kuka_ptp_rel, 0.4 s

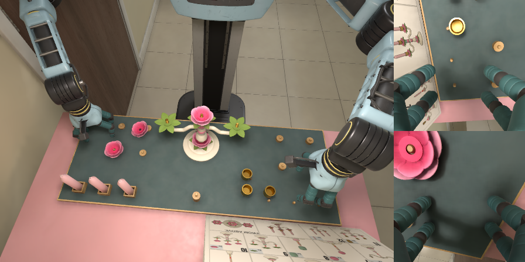R joints 72 71 -91 101 -99 73 -77, 445 -362 26, 0 0 -100, 31 -95 0, 65, tips 19 -41 131, 19 40 131, -19 41 131, -19 -40 131. L joints 85 33 -84 62 85 -91 24, 597 242 138, 0 0 -100, -100 9 0, 56, tips 19 36 131, 19 -36 131, -19 -36 131, -19 36 131. Torso joints 686. Base. Camera 783 -6 696, -48 -5 -87, -9 100 -1

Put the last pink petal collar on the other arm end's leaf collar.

R: PTP_REL {A1 3.09, A2 -5.16, A3 2.39, A4 -1.90, A5 1.45, A6 5.42, A7 2.57}
R: GRIP(51.4)
R: SET_thumb({thumb_x 0.0, thumb_y 2.6, thumb_z 0.0})
R: SET_index({index_x 0.0, index_y -4.5, index_z 0.0})
R: SET_middle({middle_x 0.0, middle_y -4.7, middle_z 0.0})
R: SET_ring({ring_x 0.0, ring_y 4.5, ring_z 0.0})
L: PTP_REL {A1 0.00, A2 -0.05, A3 -0.01, A4 -0.09, A5 0.00, A6 0.00, A7 -0.03}
L: GRIP(56.8)
